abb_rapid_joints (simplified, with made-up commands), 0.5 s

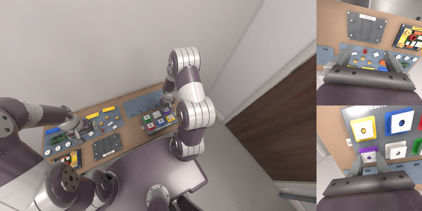R joints 15 16 37 109 0 18 -15, 360 -267 52, 0 0 -100, 0 100 0, 39. L joints 6 6 13 129 0 31 -6, 332 219 164, 0 0 -100, 0 100 0, 94. Torso joints 700. Base. Camera 5 -31 743, 49 -24 -84, -43 -90 0
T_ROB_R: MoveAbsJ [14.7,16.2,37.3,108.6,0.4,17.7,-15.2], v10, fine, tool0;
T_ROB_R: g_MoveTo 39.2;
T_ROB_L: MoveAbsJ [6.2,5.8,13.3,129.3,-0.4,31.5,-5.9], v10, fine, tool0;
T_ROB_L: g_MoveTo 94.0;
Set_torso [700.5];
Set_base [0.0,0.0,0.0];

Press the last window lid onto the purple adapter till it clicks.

T_ROB_R: MoveAbsJ [14.6,16.1,37.2,108.6,0.4,18.0,-15.1], v10, fine, tool0;
T_ROB_R: g_MoveTo 50.2;
T_ROB_L: MoveAbsJ [6.2,5.9,13.3,129.3,-0.4,31.3,-5.9], v10, fine, tool0;
